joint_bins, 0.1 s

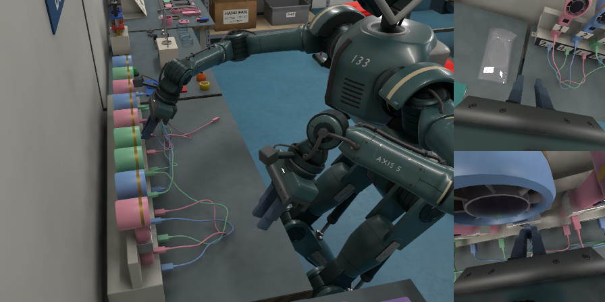R joints 73 35 -73 85 52 -75 50, 627 -180 104, 51 0 -86, 0 -100 0, 11. L joints 74 84 -58 126 77 -80 42, 436 351 220, 52 0 -86, 0 -100 0, 23. Torso joints 315. Base. Camera 627 926 791, -17 -80 -57, -98 22 -1

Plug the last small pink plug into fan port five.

128 128 128 128 129 127 128 54 128 128 128 128 128 128 128 54 128 128 128 128
